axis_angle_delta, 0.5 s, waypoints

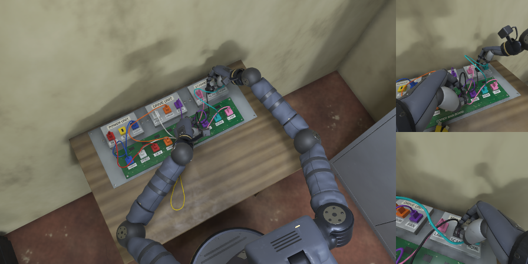R 758 -203 79, 4 47 -88, 100 -3 3, 3, tips 15 34 124, 16 59 125, 7 45 63, -10 43 56, -22 42 51. L 593 -55 146, 0 -56 -83, -100 0 -1, 2, tips 15 -35 124, 16 -60 125, 7 -45 62, -10 -43 56, -22 -42 51. Base. Camera 152 223 1489, 30 -19 -94, -47 -88 3

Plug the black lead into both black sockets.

right position: -0.1 -0.1 -1.0; rotation: -0.06 -0.70 0.71 1.4; gripper: 0.0; thumb: 0.5 3.5 -1.7; index: 0.7 -3.5 -1.9; middle: 0.0 0.0 0.0; ring: 0.0 0.0 0.0; little: 0.0 0.0 0.0
left position: 0.0 0.0 0.0; rotation: 0.85 -0.49 0.20 0.2; gripper: 0.0; thumb: 0.5 -3.4 -1.7; index: 0.6 3.3 -1.8; middle: 0.0 0.0 0.0; ring: 0.0 0.0 0.0; little: 0.0 0.0 0.0
base: 0.0 0.0 0.0
